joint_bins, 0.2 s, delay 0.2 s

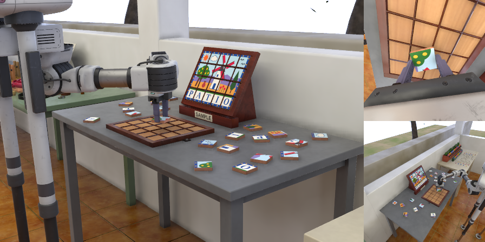R joints 57 91 -88 120 -88 91 -54, 662 24 69, 0 0 -100, 89 45 0, 55. Torso joints 597. Base. Camera -317 -1448 512, 57 78 -25, 80 -60 -3

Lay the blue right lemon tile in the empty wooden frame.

106 129 126 112 128 127 162 114 128 128 128 128
